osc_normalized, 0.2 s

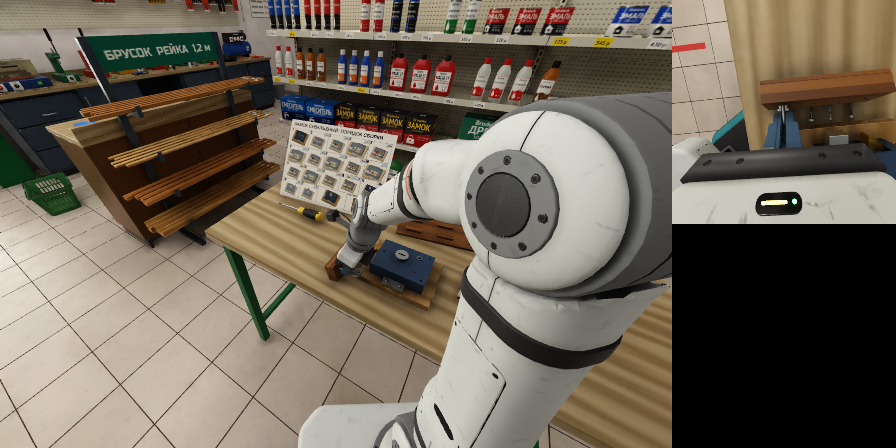R 442 106 45, 14 20 -97, 83 -56 0, 5. Base. Camera 9 148 563, 77 -2 -64, -3 -100 0

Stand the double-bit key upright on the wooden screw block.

[0.009, 0.015, 0.019, -0.094, 0.070, 0.003, 1.00, 0.000, 0.000, 0.000]
